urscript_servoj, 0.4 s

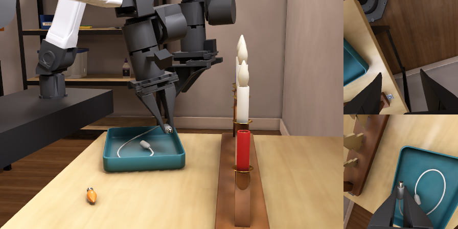R joints 53 65 34 71 99 -68, 434 92 58, 23 5 -97, -84 -50 -23, 13. L joints 1 22 98 57 91 -2, 393 299 87, 6 2 -100, 5 100 2, 75. Camera 675 -632 257, -30 93 -23, 95 30 -1
servoj([0.9322, 1.1329, 0.5930, 1.2307, 1.7260, -1.1839]) # right
rq_move(211) # right
servoj([0.0195, 0.3903, 1.7059, 0.9885, 1.5924, -0.0343]) # left
rq_move(0) # left

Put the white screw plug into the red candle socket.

servoj([0.9322, 1.1329, 0.5223, 1.2715, 1.7263, -1.1839]) # right
rq_move(223) # right
